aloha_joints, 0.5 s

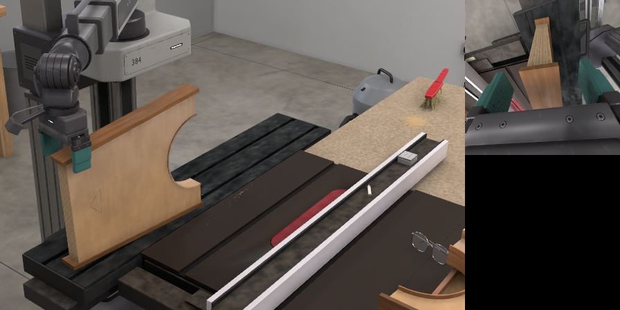R joints 56 93 93 0 -90 40, 381 -484 262, 0 0 -100, -99 10 0, 94. Torso joints 712. Camera 1441 -1340 955, -53 71 -46, 79 61 2
[0.972, 0.093, 0.093, 0.003, -1.569, 0.700, 1.00, 0.712]

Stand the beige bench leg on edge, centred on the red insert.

[0.973, 0.093, 0.093, 0.004, -1.569, 0.700, 1.00, 0.689]
